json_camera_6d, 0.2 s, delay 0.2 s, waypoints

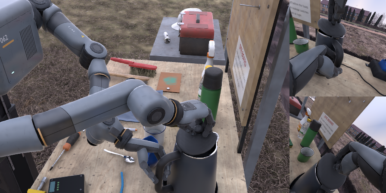R 144 90 750, 31 68 66, 82 -55 19, 8, tips 16 34 123, 24 57 125, 6 60 125, -13 53 121. L 41 231 769, 32 92 -22, -91 24 -34, 12, tips 16 -34 123, 25 -60 124, 6 -66 124, -14 -60 121. Camera 761, -1 -83 -56
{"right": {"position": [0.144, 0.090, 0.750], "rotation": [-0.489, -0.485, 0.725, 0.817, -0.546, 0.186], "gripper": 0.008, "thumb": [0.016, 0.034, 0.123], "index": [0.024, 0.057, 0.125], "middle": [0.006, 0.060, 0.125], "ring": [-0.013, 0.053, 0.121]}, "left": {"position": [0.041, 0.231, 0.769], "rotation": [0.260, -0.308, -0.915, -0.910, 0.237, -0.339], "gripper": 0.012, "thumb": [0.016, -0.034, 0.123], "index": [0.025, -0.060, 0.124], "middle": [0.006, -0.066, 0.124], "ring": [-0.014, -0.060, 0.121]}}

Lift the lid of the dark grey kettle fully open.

{"right": {"position": [0.145, 0.090, 0.751], "rotation": [-0.489, -0.488, 0.723, 0.816, -0.548, 0.183], "gripper": 0.000, "thumb": [0.022, 0.067, 0.108], "index": [0.023, 0.035, 0.114], "middle": [0.006, 0.048, 0.119], "ring": [-0.014, 0.053, 0.121]}, "left": {"position": [0.041, 0.232, 0.769], "rotation": [0.260, -0.314, -0.913, -0.911, 0.234, -0.340], "gripper": 0.000, "thumb": [0.016, -0.033, 0.123], "index": [0.025, -0.061, 0.124], "middle": [0.006, -0.067, 0.124], "ring": [-0.014, -0.061, 0.121]}}
